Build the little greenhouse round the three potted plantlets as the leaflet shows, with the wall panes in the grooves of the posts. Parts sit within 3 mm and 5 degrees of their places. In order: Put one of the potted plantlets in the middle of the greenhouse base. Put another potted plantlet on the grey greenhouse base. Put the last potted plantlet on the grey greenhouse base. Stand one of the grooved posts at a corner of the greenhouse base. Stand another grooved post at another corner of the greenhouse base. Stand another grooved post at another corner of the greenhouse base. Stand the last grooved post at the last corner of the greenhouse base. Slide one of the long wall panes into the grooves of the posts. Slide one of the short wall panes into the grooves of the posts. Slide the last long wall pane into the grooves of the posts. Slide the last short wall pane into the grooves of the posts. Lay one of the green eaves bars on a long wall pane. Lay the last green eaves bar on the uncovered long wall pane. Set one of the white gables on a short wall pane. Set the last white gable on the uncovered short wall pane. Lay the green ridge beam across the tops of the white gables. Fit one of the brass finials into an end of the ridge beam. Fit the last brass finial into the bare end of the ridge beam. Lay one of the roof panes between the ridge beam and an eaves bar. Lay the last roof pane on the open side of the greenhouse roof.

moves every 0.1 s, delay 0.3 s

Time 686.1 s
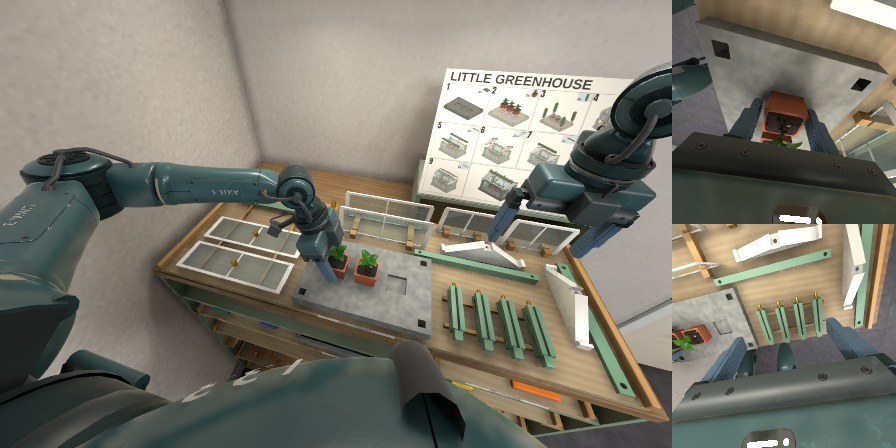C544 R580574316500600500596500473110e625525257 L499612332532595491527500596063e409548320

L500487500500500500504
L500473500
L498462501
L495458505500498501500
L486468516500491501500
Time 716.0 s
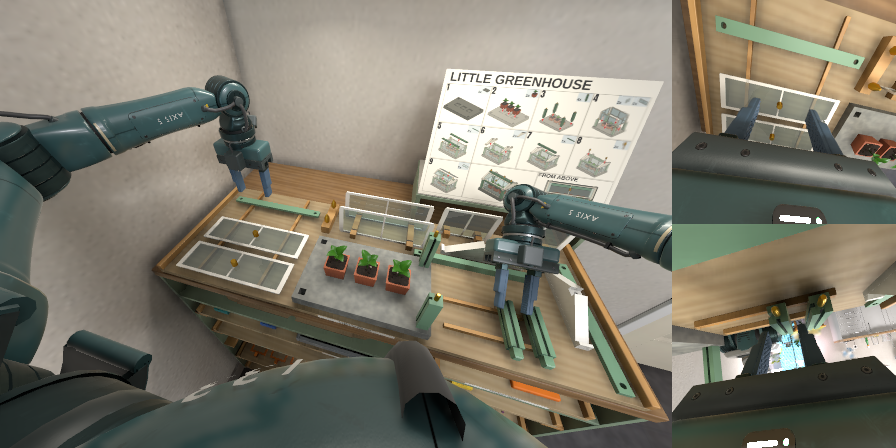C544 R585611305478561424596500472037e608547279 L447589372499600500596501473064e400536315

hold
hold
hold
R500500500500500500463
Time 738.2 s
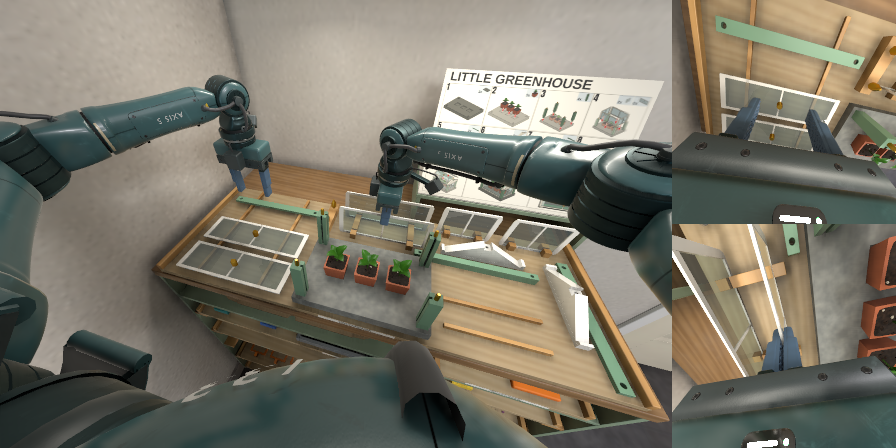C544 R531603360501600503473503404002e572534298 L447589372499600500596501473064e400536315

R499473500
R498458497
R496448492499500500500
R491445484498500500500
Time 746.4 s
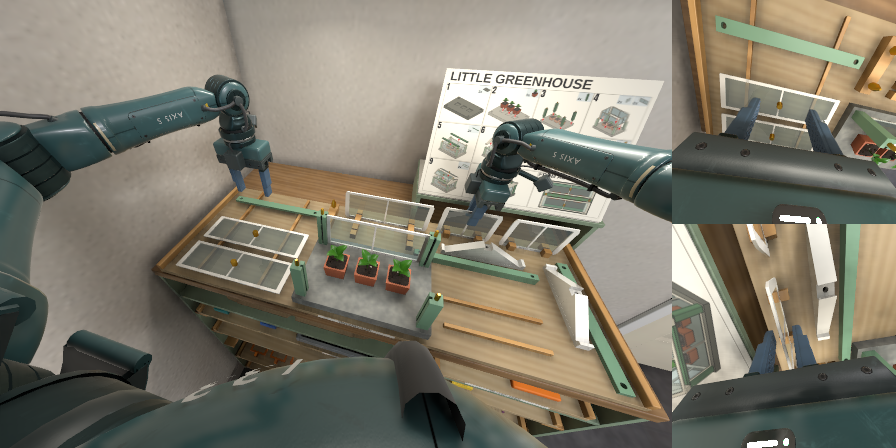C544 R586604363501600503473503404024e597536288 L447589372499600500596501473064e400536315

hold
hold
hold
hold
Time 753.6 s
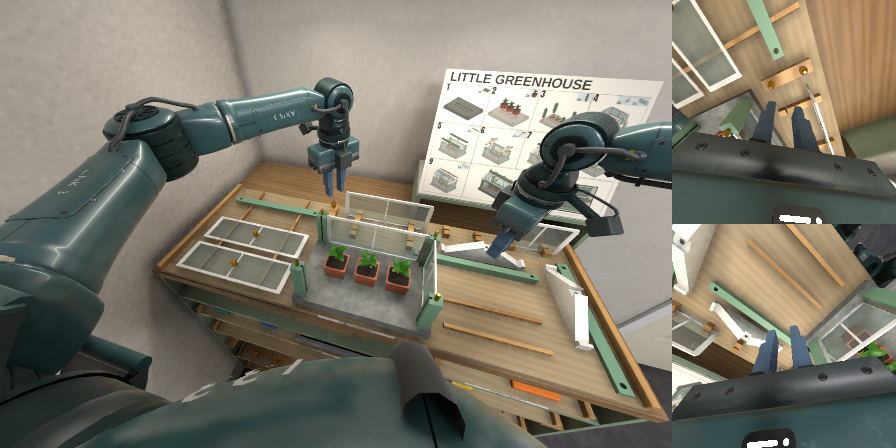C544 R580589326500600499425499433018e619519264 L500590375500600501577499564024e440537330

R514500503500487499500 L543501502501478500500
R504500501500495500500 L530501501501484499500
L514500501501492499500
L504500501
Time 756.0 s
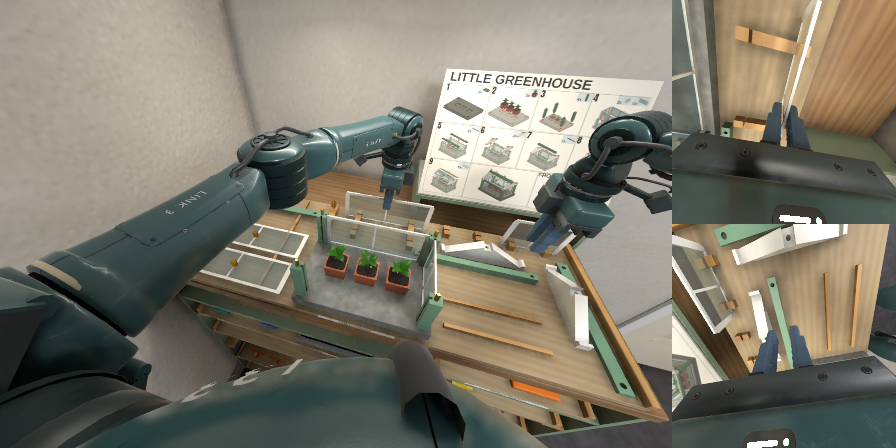C544 R598590330499600499473499404018e622523260 L532602377499600504527497596004e478543323

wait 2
L500488499
L500475499
L499464496
L497460492
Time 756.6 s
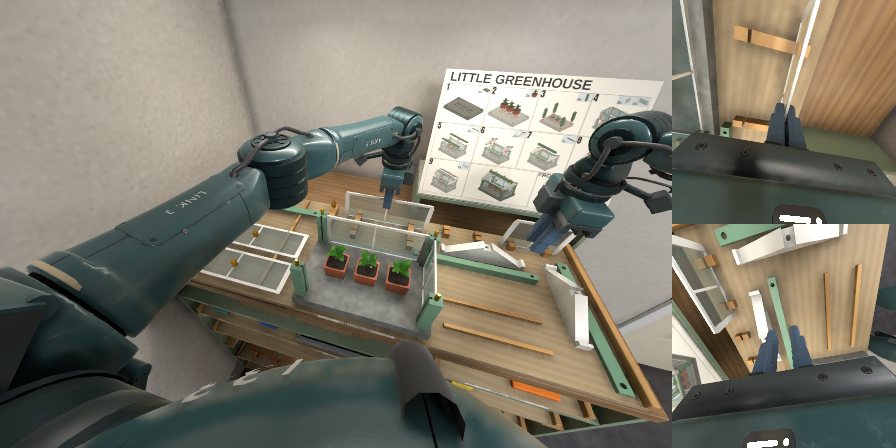C544 R598590330499600499473499404018e623523260 L532602377499600504528496596002e478543323

L493461482
L489464469499500500500
L485465460
L484465455
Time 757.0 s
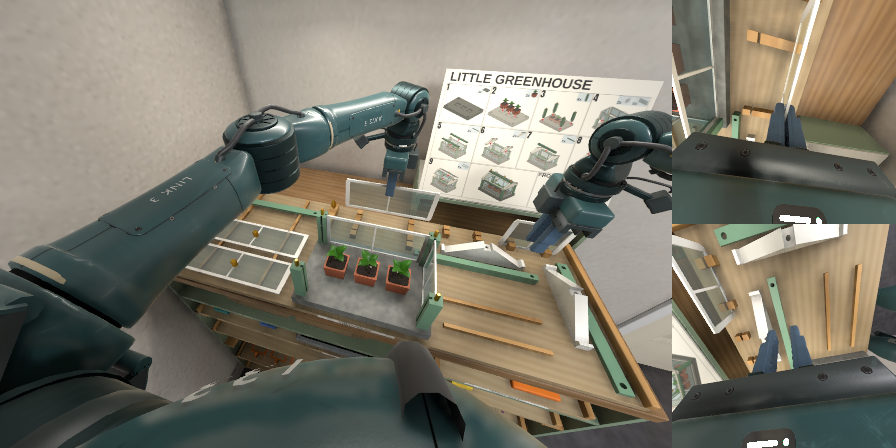C544 R598590330499600499473499404018e622523260 L532589375500600504527496596002e475536325

L483467451
L482471449498500501500e470481500
L481478447e474485499
L481485445
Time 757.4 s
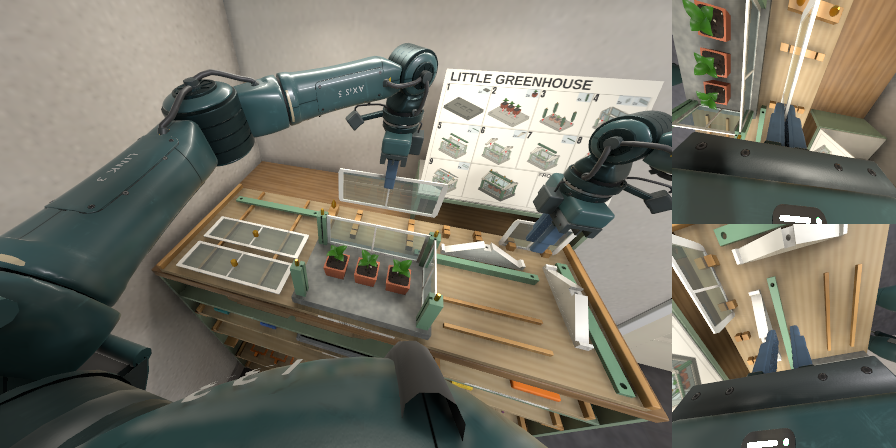C544 R598590330499600499473499404018e623523260 L526574360500600504527496596002e458528329

L481493443498500500500
L480499443
L482504448498500501500
L484507455
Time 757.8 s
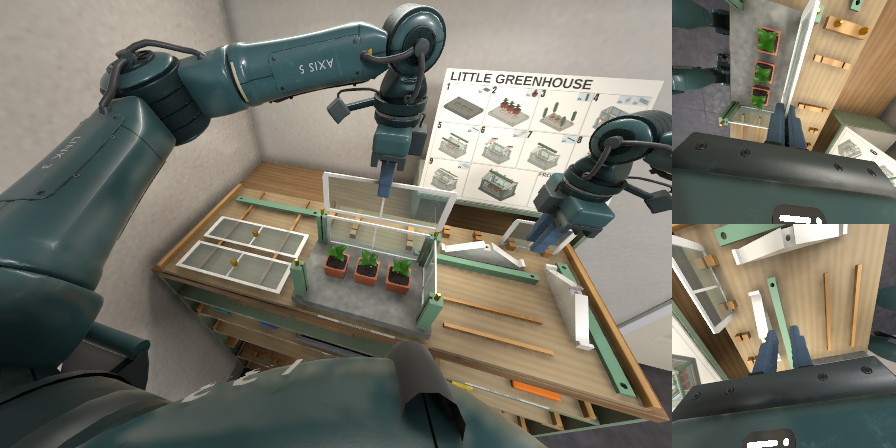C544 R598590330499600499473499404018e623523260 L519564337500600503527497596002e446522328

L490513469
L495520483
L499516494
L500507498499500500500
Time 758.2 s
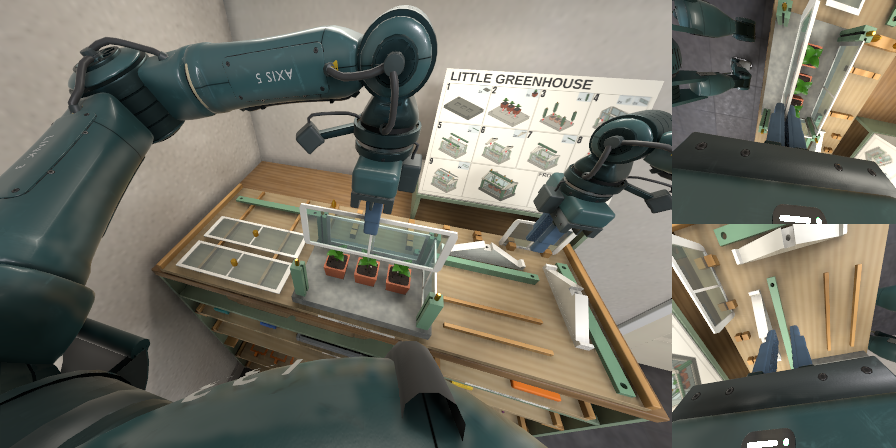C544 R598590330499600499473499404018e623523260 L511565315499600502527499596002e439522328

hold
L500500500
hold
L500502501
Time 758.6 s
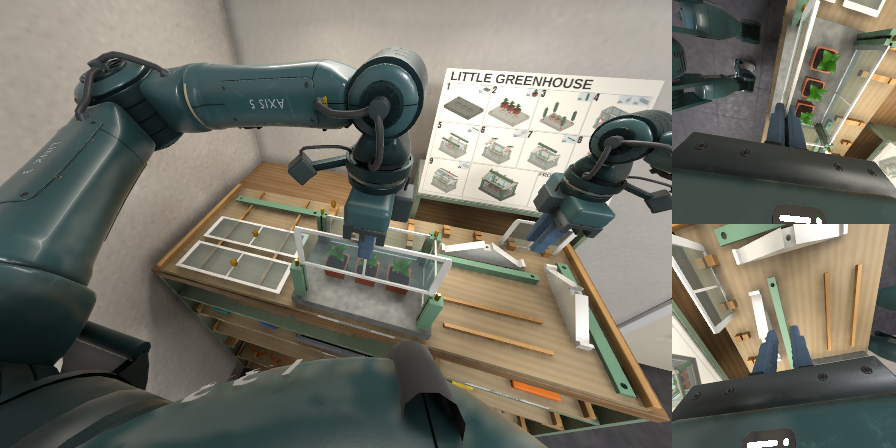C544 R598590329499600499473499404018e623523260 L510571310499600501527500596002e439525328

L500505501
L500506501
L500504500
L500503500
L500503500
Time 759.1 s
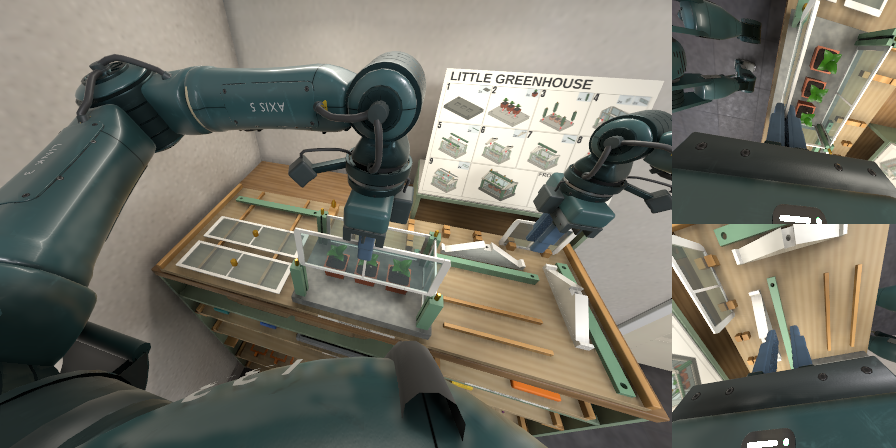C544 R598590330499600499473499404018e623523260 L510572310499600500527500596002e438525329

L500504500
L500504500
L500503500
hold
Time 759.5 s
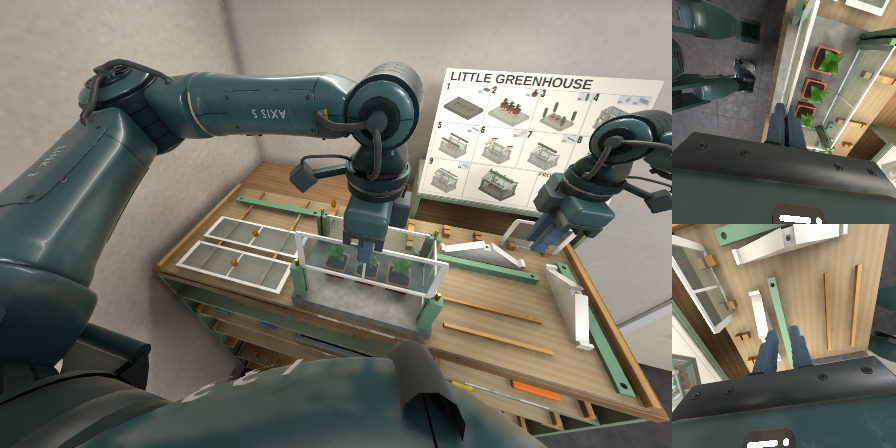C544 R598590330499600499473499404018e623523260 L510573310499600500527500596002e438526329

hold
L500506500
L500514500
L500522500
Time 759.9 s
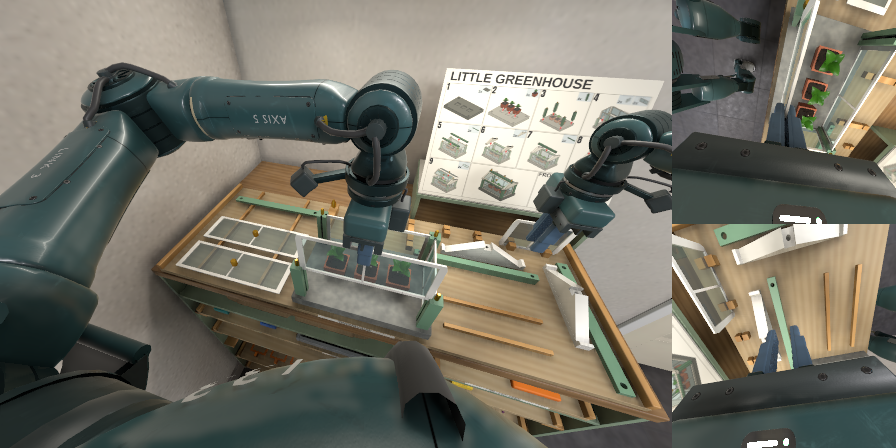C544 R598590330499600499473499404018e623523260 L510575310499600500527500596002e438527329

L500526500
L500528500e500511501
L500527500
L500523500
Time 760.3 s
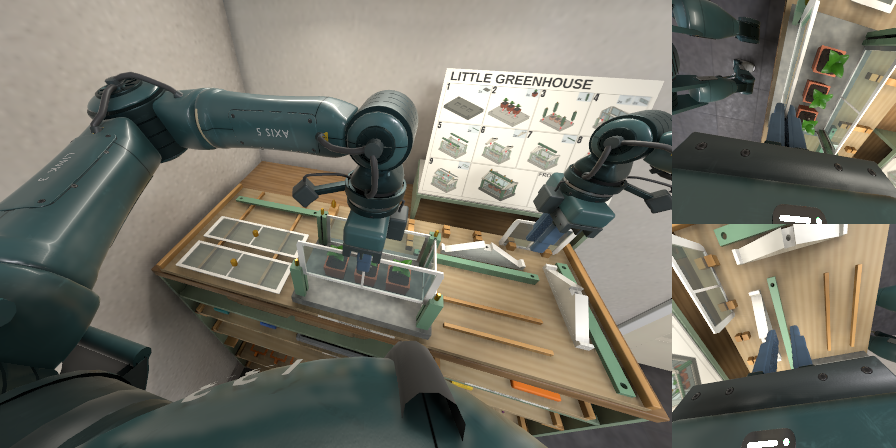C544 R598590330499600499473499404018e623523260 L510580310499600500527500596002e438530329

L500519500
L500513500
L500509499
L500505500
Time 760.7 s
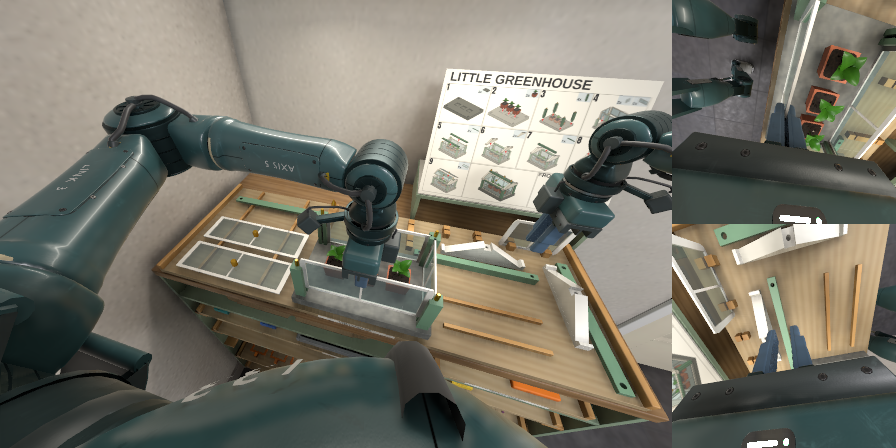C544 R598590330499600499473499404018e623523260 L510592310499600500528500596002e438535330

L500503500
hold
hold
L500501500500500500516
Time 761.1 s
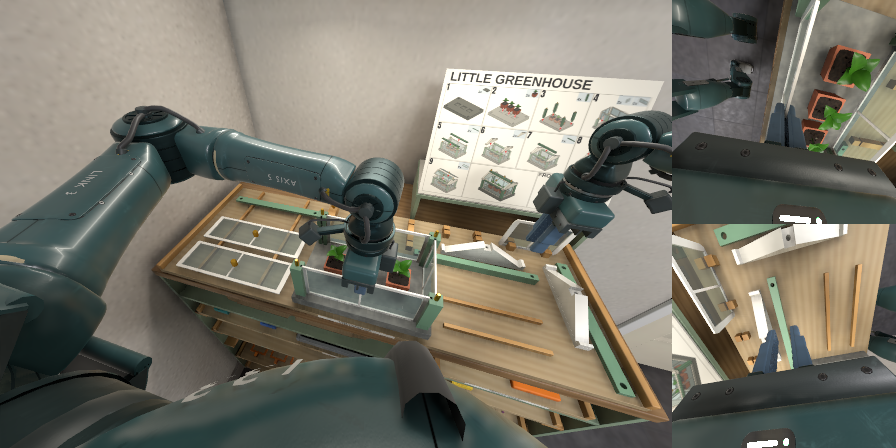C544 R598590330499600499473499404018e623523260 L510597310499600500528500596002e438538330

hold
hold
hold
hold
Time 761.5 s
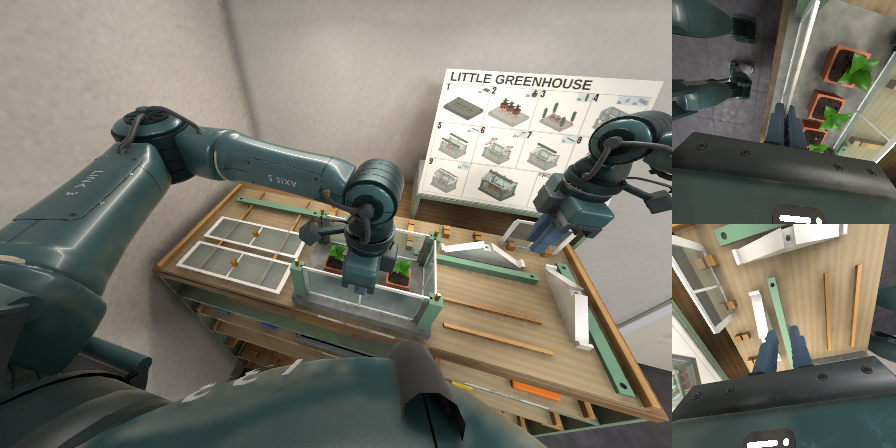C544 R598590330499600499473499404018e623523260 L510597310499600501528500596008e438538330

hold
hold
hold
R509501507501500500506 L500489500
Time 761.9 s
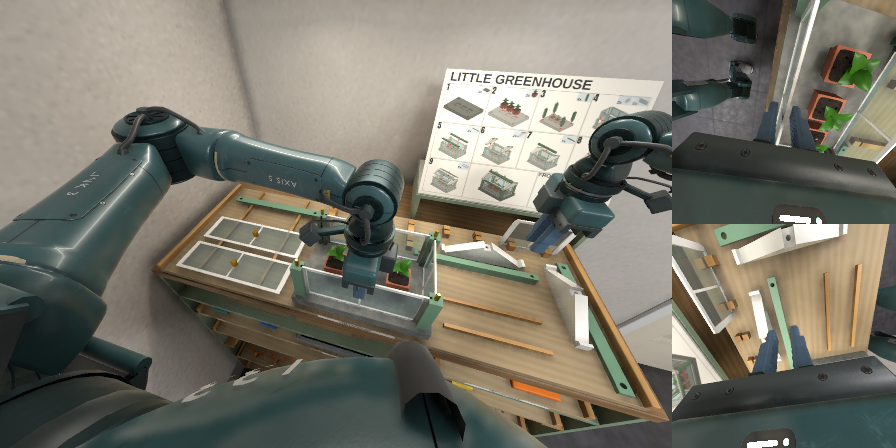C544 R598590330499600499473499404018e623523260 L510597310499600501528500596018e438538330

R518501515 L499479501
R529502524501500499500 L496476504
R537503531501500499500 L490481509
R540503534502500499500 L481489519
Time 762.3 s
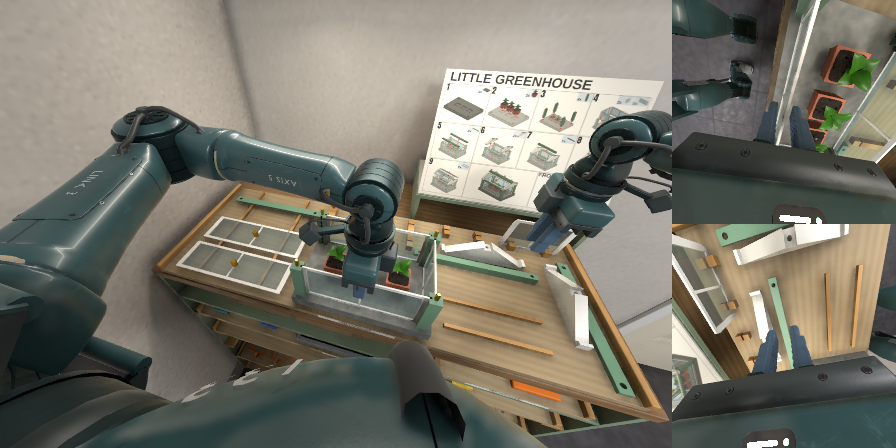C544 R600590331499600500473500404022e623524260 L510595310499600500528500596018e438537330

R539503534 L473497528
R531502527 L467501534
R522502519501500499500 L463502538
R512501510 L462501539
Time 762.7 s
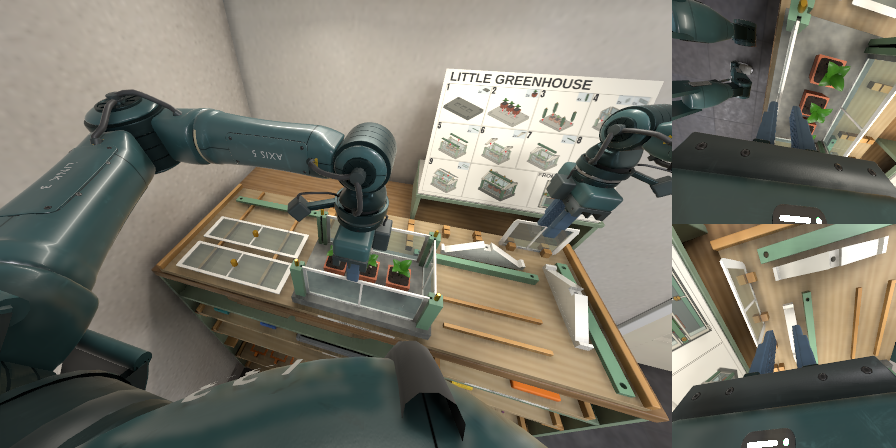C544 R614591343500600501473501404024e618527268 L505587315499600501528500596018e432533329

L462501539
R501499500501500500500 L461501539e471500486
R500499500 L461501539e474498486
L462501539
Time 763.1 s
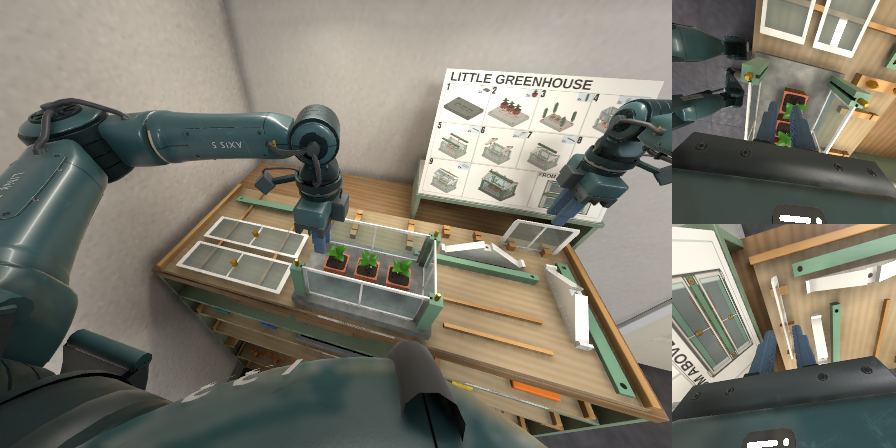C544 R624592351501600502473502404024e611531277 L490588330499600500528500596018e416535324

L461501539
L461501539
L462501539
L463501538
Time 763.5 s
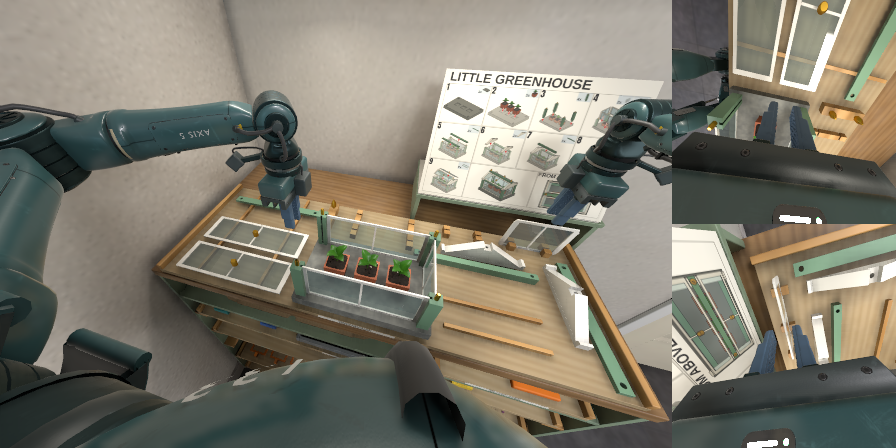C544 R624592351500600503473503404024e612530276 L473588347499600500528500596018e404535318

L465501536
L472501529
L481501520
L490500510
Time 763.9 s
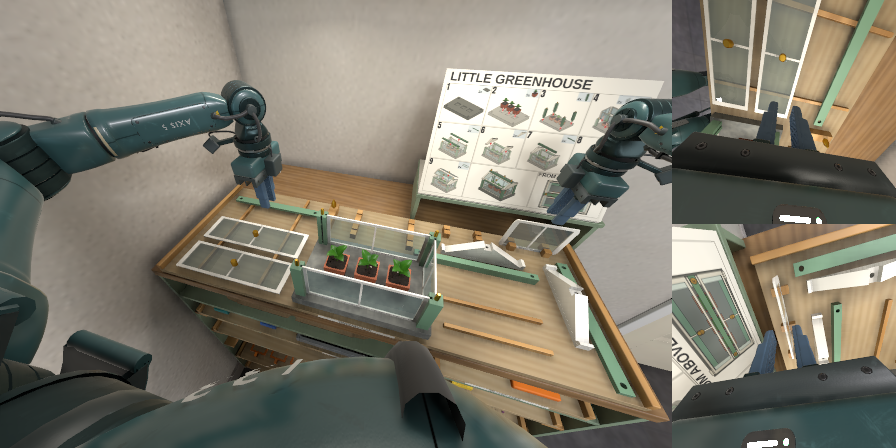C544 R624592351501600503473503404024e612530276 L456588363499600499528501596018e400536315

L497500503
hold
hold
R500508500
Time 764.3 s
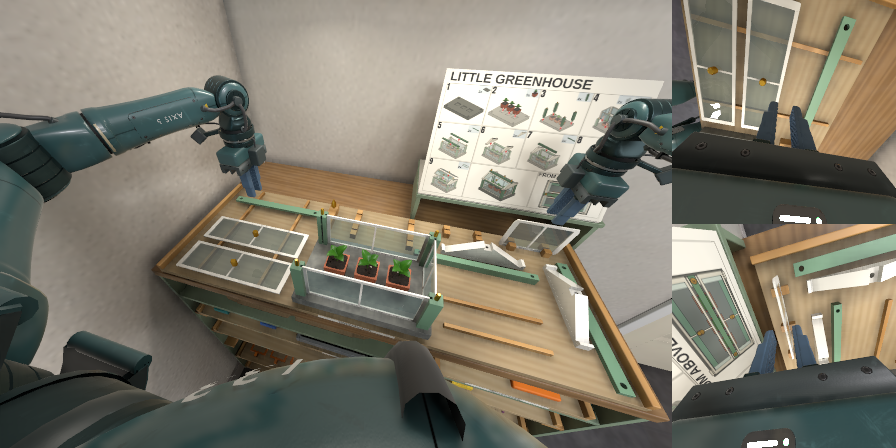C544 R624592351501600503473503404024e612530276 L447589372499600499528501596018e400537315

R500516500
R500522500
R500522500
R500518500500500499500
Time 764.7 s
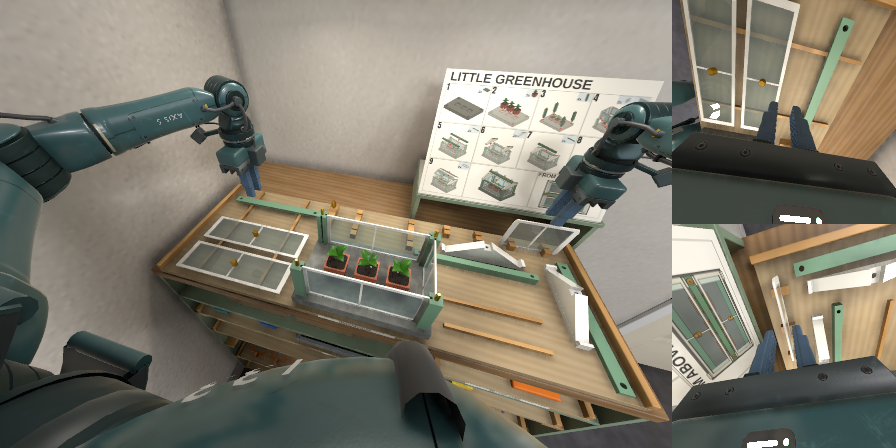C544 R624594351501600503473503404024e612531276 L447589372499600500528501596018e400537315

R500514500
R500508500500500500500
hold
hold
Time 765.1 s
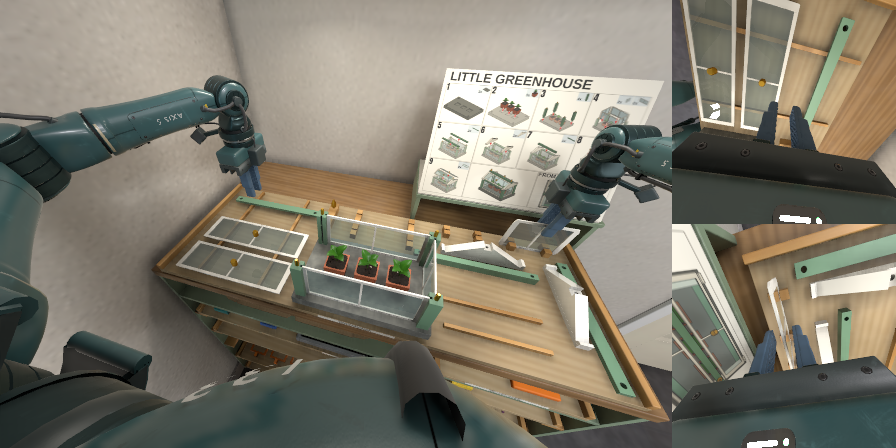C544 R624602351501600503473503404024e612535277 L447589372499600500528501596018e400537315

hold
R500500500500500500476
hold
hold
hold
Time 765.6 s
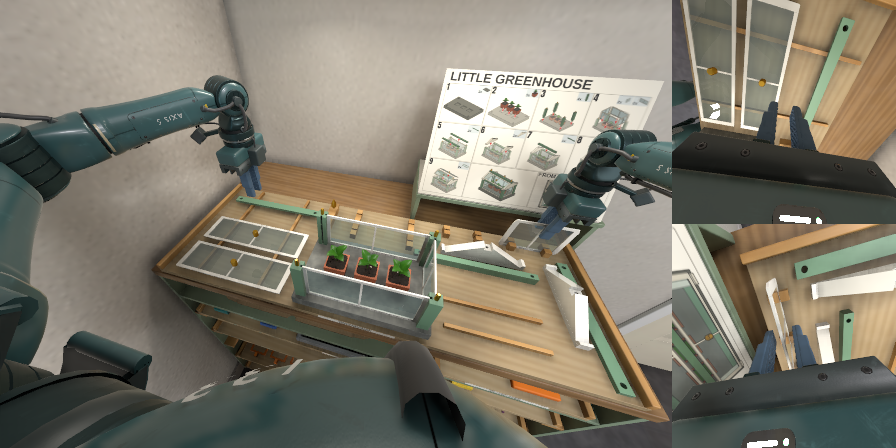C544 R624604351501600503473503404024e611536277 L447589372499600500527501596018e400537315

hold
hold
hold
hold
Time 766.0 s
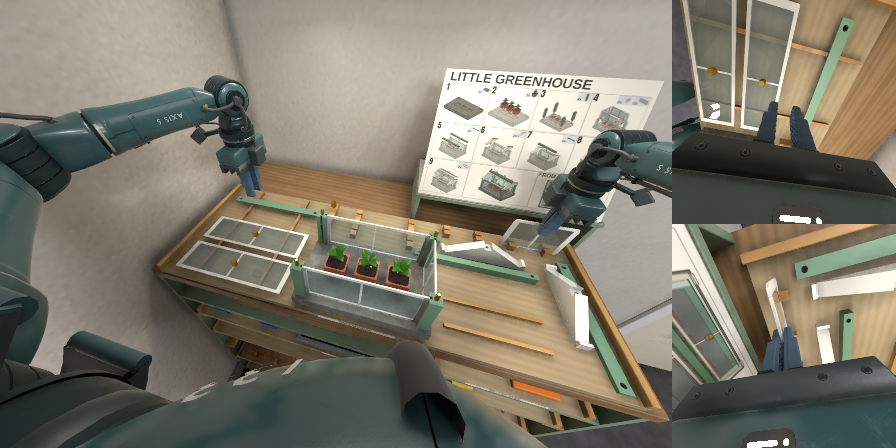C544 R624604351501600503473503404002e611536277 L447589372499600500527501596018e400537315

R500489500
R499477500
R496469499500499500500
R491468499500497500500e501481496
R479472498499493500500e500480496
R465476496499489500500
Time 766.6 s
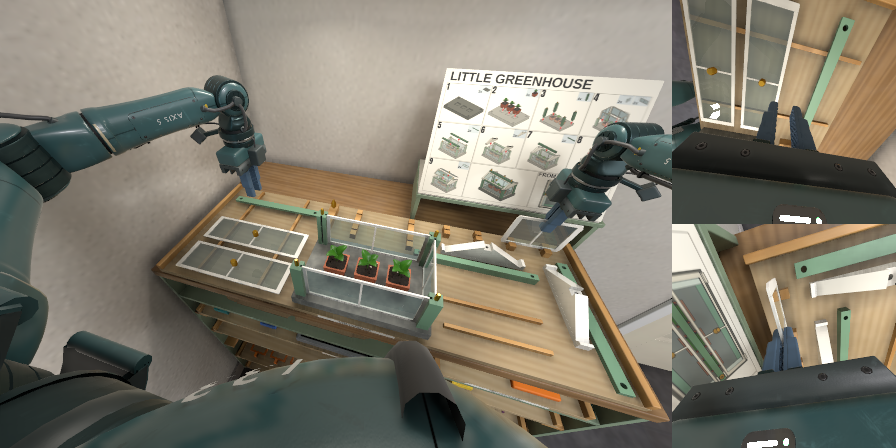C544 R624599351501600503473503404002e612534276 L447589372499600500528501596018e400537315

R456477495499486500500
R452474495500484501500
R450474494500483501500
R449474494499483500500
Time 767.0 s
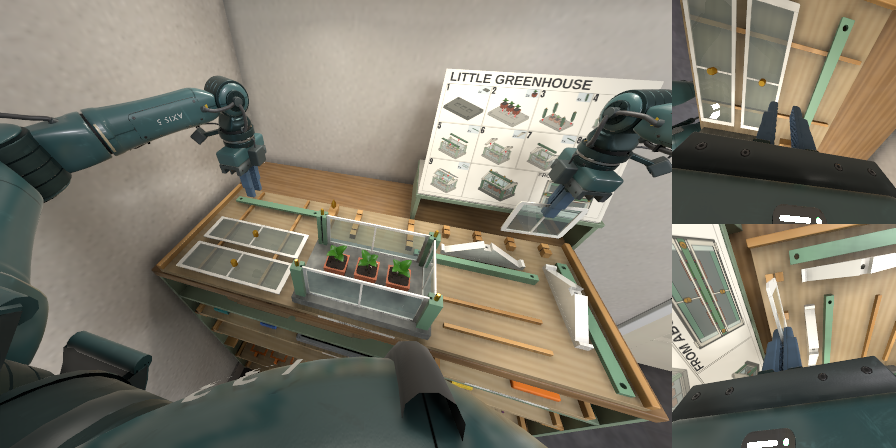C544 R615587350501600502482502402002e612526275 L447589372499600500527501596018e400537315

R449474494499484500500
R449475495499483501500
R449477494499483501500e484484509
R448479494500483500500
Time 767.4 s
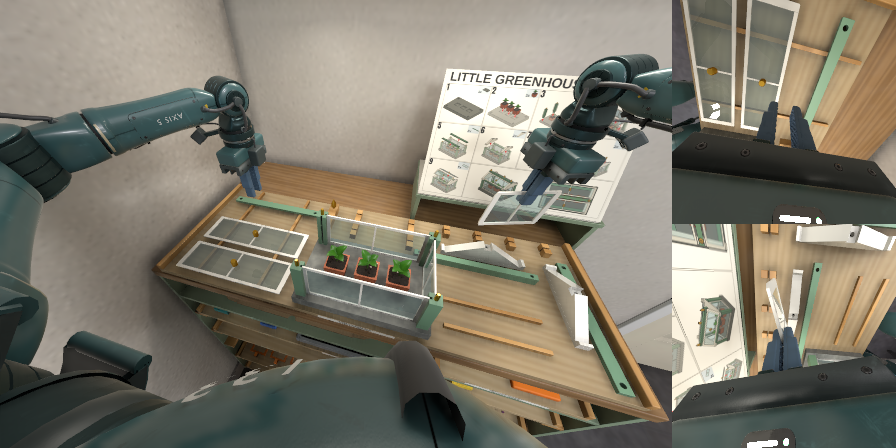C544 R594576348500600502507502400002e611520274 L447589372499600500528501596018e400537315

R446482494500483500500
R445485494499482500500
R445488495499482500500
R445491494500482500500
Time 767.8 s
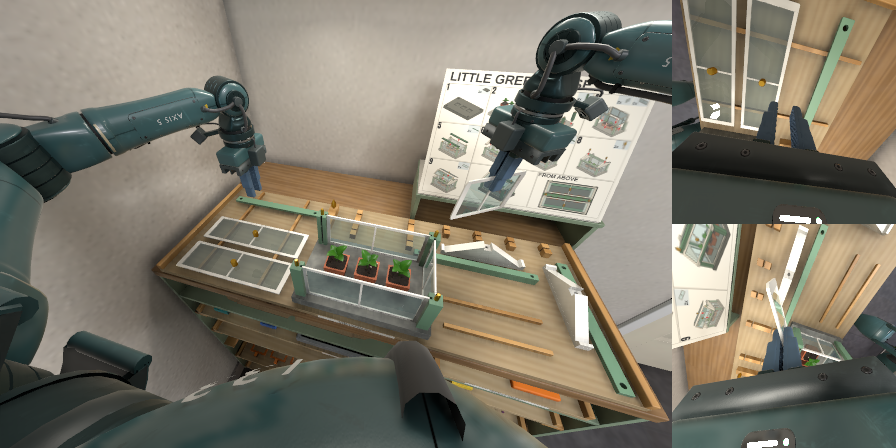C544 R572566346499600502532502405002e605513278 L447589372499600500528501596018e400537315

R444495494500481500500
R443498494500481500500
R443501494499482500500e465498515
R444504494500482500500e463498514
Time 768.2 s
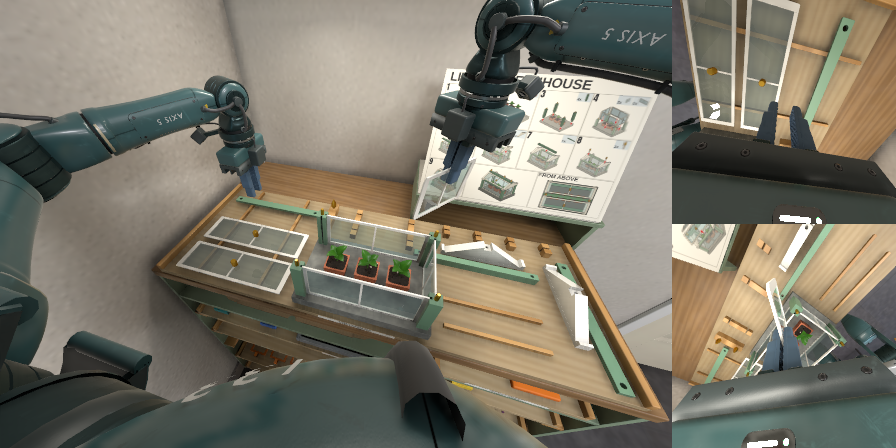C544 R548560343499600501556501417002e594510284 L447589372499600500528501596018e400537315

R444506494500482500500e462502513
R445507494500482500500e460504512
R445507494500481500500e458505510
R445508494500482500500e455507508
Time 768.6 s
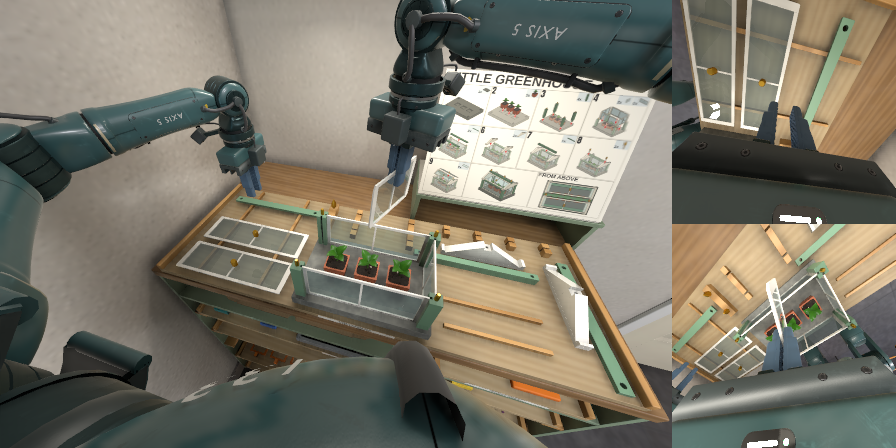C544 R523560340500600500577500436002e579509290 L447589372499600500528501596018e400537315

R451510495500484500500e459508505
R461512496500487500500
R476516497500492501500
R489519498500496501500
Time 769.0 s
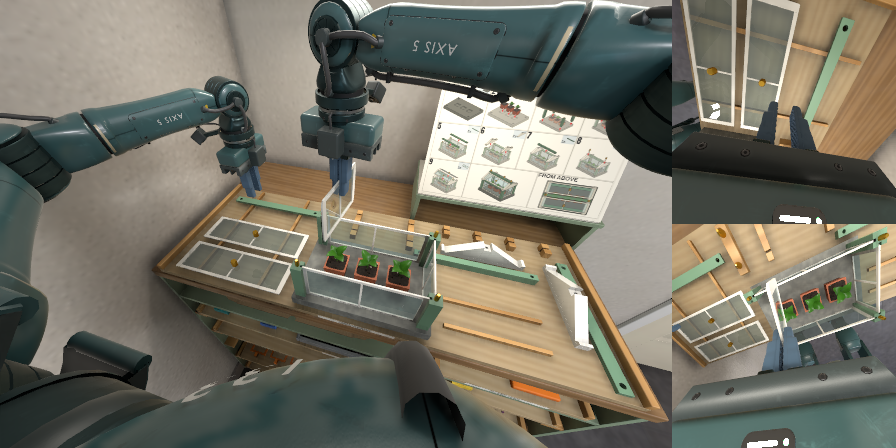C544 R499564338500600499592500460002e560512295 L447589372499600500528501596018e400537315

R497513500
hold
hold
hold
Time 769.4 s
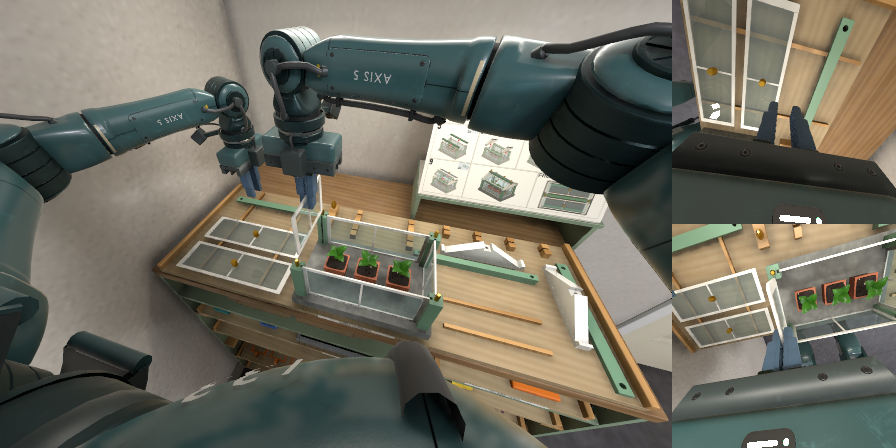C544 R487570336500600499596500473002e550516296 L447589372499600500528501596018e400537315

R501503500
R500506500501500499500
R500506501
R500505500500500500500
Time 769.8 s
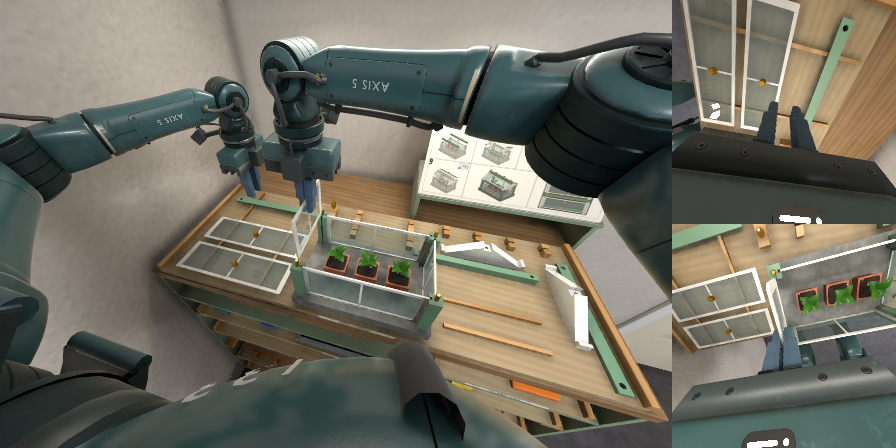C544 R487572336500600499596500473002e550516296 L447589372499600500528501596018e400537315

R500504500
R500503500
R500503500
R500504500
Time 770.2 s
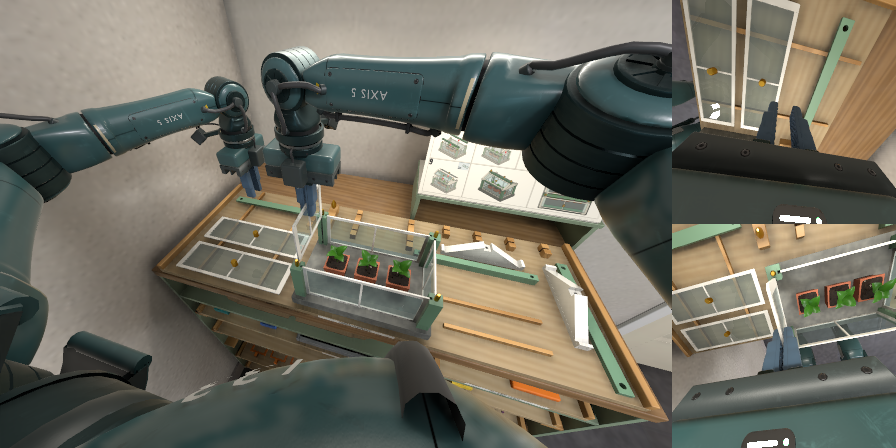C544 R487574337500600500596500473002e550517297 L447589372499600500528501596018e400537315

hold
hold
hold
R500507500
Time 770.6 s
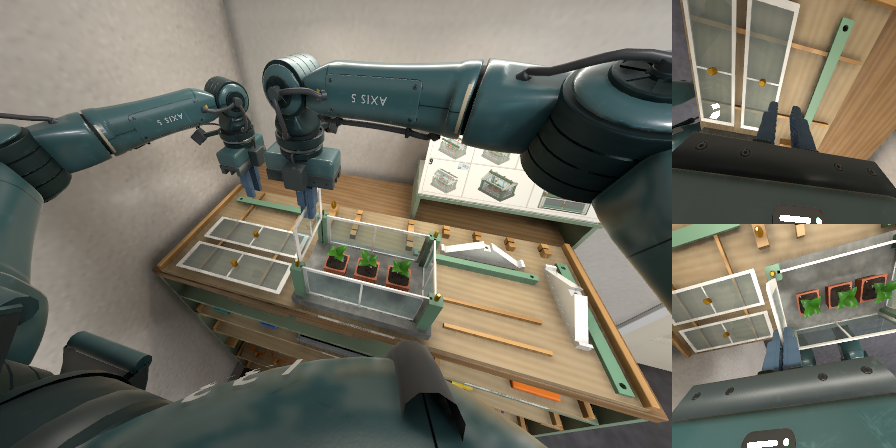C544 R487576337500600500596500473002e550518297 L447589372499600500528501596018e400537315

R500514500
R500522500
R500527500
R500529500
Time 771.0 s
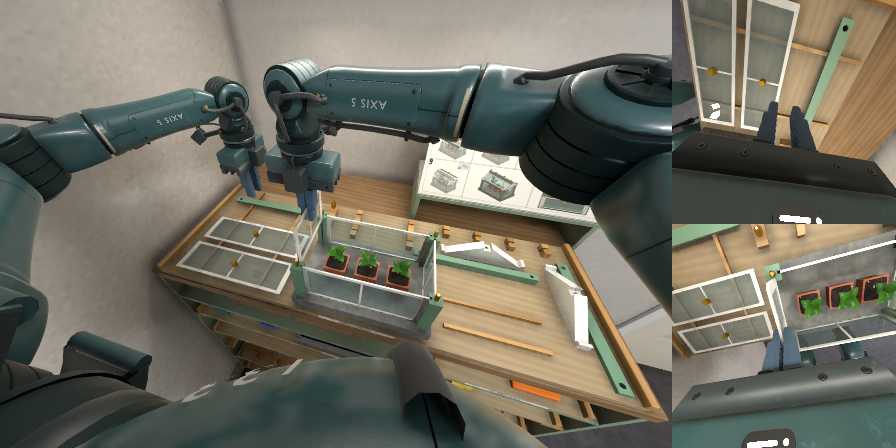C544 R487578337500600500596500473002e550519297 L447589372499600500527501596018e400537315

R500527500
R500523500
R500519500
R500514500
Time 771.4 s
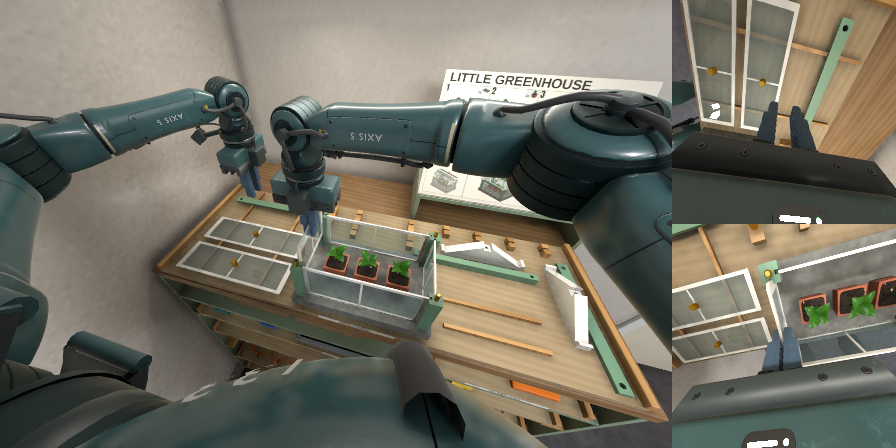C544 R487589337500600500596500473002e551524298 L447589372499600500528501596018e400537315

R500509499
R500505500
R500503500
hold
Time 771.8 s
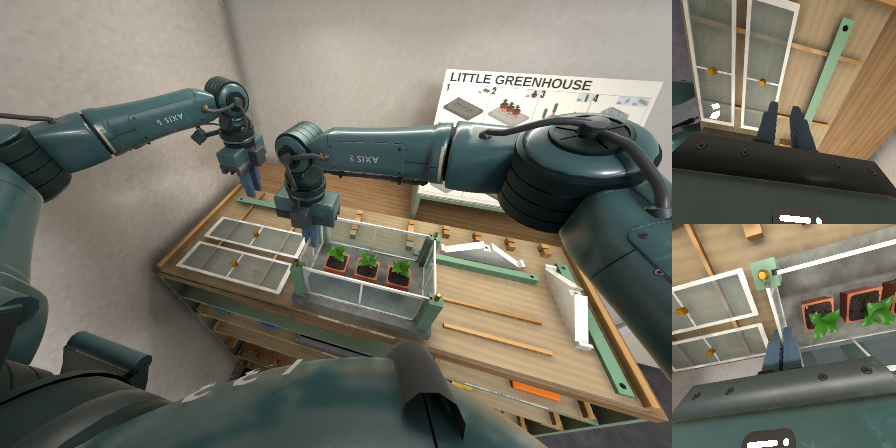C544 R487597336500600500596500473002e550529299 L447589372499600500528501596018e400537315

hold
R500501500500500500516
hold
hold
hold
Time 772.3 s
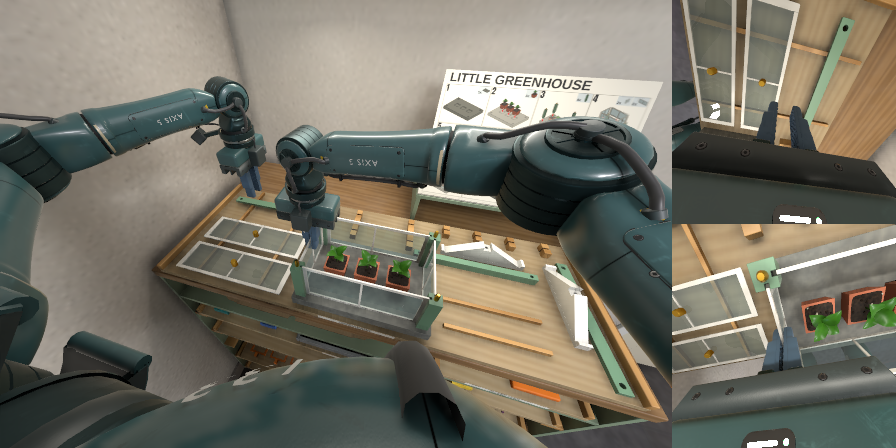C544 R487598336500600500596500473002e550529299 L447589372499600500528501596018e400537315

hold
hold
hold
hold
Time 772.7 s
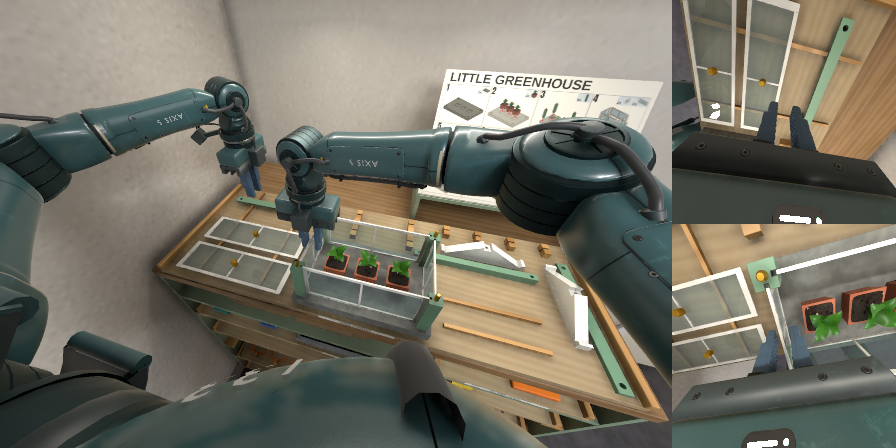C544 R487598336500600500596500473018e550530299 L447589372499600500528501596018e400537315

R500488500 L503509510500499500520
R501477499500501500500 L506520521
R507476497500507500500 L509531531500500500500
R516480493500514500500 L511537537
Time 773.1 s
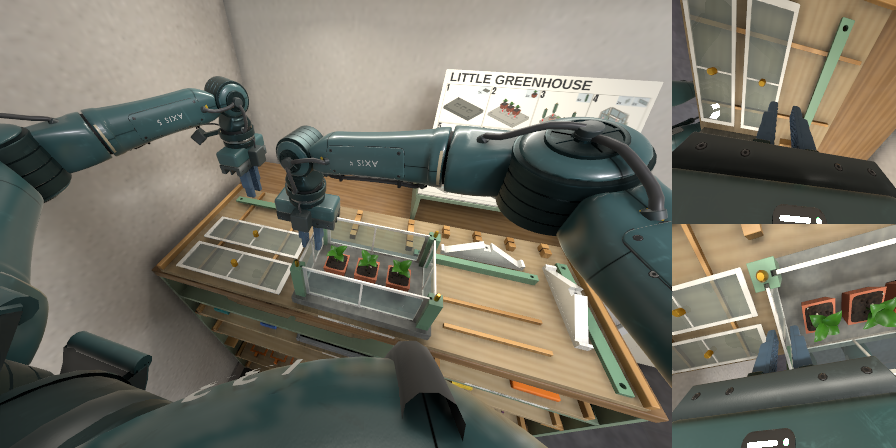C544 R487598336500600500596500473018e550530299 L447589373499600500527500596018e400537315

R530486488500526500500 L510533533
R542492482500537500500e545479492 L507523525
R549495477500544500500e551478487 L504511513
R552495475499547500500e551479483
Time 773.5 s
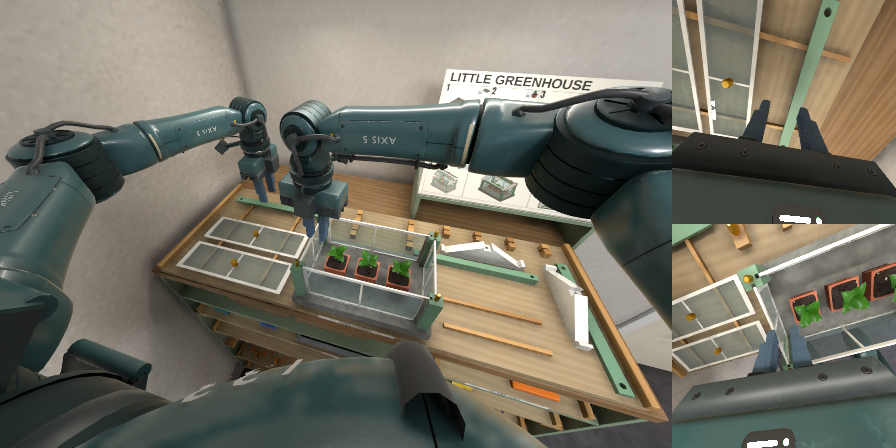C544 R492588334500600500591500458018e555524298 L450603386499600499527501596038e411542322

R554495475499549500500
R555496475499549500500 L499500500
R554498475499548500500
R554499475499548500500
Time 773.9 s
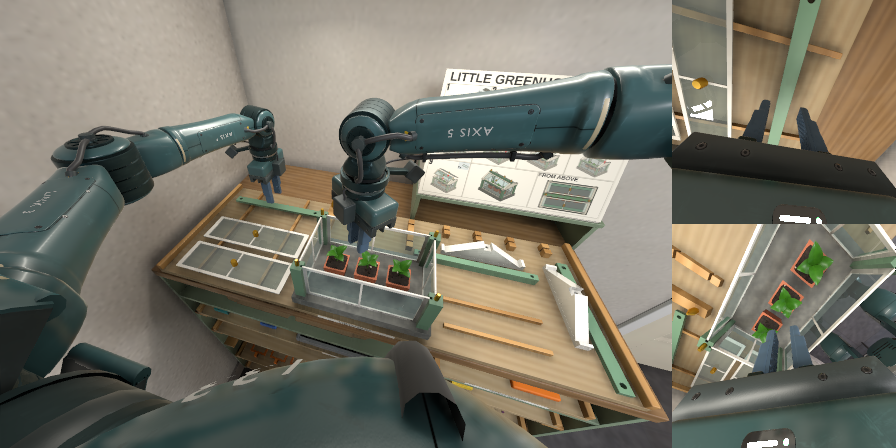C544 R513585325500600500546500411018e576515293 L452607391499600500527501596038e419545325

R554501475500549500500e542488463
R554502475500549500500e540490460
R554503475499549500500e538495458
R554505476499549500500e536500456
